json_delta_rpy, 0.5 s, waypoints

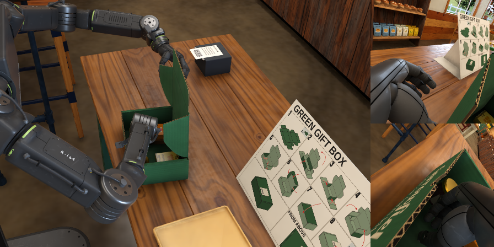R 432 12 796, 13 1 -99, -1 100 1, 13, tips 13 27 105, 18 52 105, 3 52 105, -11 52 102, -23 54 92. L 577 163 947, -33 -78 -53, -92 39 0, 55, tips 12 -4 104, 18 -72 105, 4 -72 106, -11 -72 102, -23 -74 92. Base. Camera 233 -988 1759, 25 72 -64, 95 -30 3

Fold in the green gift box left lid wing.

{"right": {"position": {"x": 0.0, "y": -1.2, "z": -5.3}, "rotation": {"roll": -0.6, "pitch": 0.8, "yaw": 0.1}, "thumb": {"thumb_x": -0.4, "thumb_y": -0.6, "thumb_z": 0.1}, "index": {"index_x": 0.0, "index_y": -0.4, "index_z": 0.5}, "middle": {"middle_x": 0.0, "middle_y": 0.1, "middle_z": 0.0}, "ring": {"ring_x": -0.8, "ring_y": 10.5, "ring_z": 2.1}, "little": {"little_x": -0.3, "little_y": 0.2, "little_z": 0.0}}, "left": {"position": {"x": -38.8, "y": -27.4, "z": -8.5}, "rotation": {"roll": -0.2, "pitch": -0.1, "yaw": 0.0}, "grip": 0.56, "thumb": {"thumb_x": 3.3, "thumb_y": -10.1, "thumb_z": 0.5}, "index": {"index_x": 0.0, "index_y": 0.4, "index_z": 0.0}, "middle": {"middle_x": 0.0, "middle_y": 0.1, "middle_z": 0.0}, "ring": {"ring_x": 0.0, "ring_y": -0.2, "ring_z": 0.0}, "little": {"little_x": 0.0, "little_y": 0.8, "little_z": 0.0}}}
